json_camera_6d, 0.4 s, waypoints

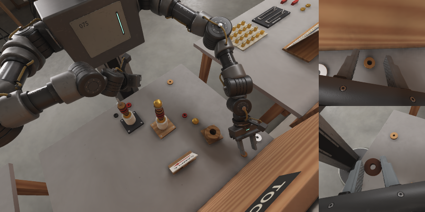R -109 -126 681, 24 -24 94, 97 14 -21, 31. L 383 187 653, 33 91 24, -93 36 -10, 47. Base. Camera 756, -11 -51 -85
{"right": {"position": [-0.109, -0.126, 0.681], "rotation": [0.077, -0.961, -0.265, 0.969, 0.136, -0.209], "gripper": 0.031}, "left": {"position": [0.383, 0.187, 0.653], "rotation": [0.174, 0.188, -0.967, -0.928, 0.359, -0.097], "gripper": 0.047}, "base": [0.000, 0.000, 0.000]}

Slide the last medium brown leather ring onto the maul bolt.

{"right": {"position": [-0.173, -0.063, 0.597], "rotation": [0.174, -0.941, -0.290, 0.930, 0.254, -0.266], "gripper": 0.000}, "left": {"position": [0.383, 0.187, 0.654], "rotation": [0.165, 0.188, -0.968, -0.931, 0.354, -0.089], "gripper": 0.047}, "base": [0.000, 0.000, -0.001]}
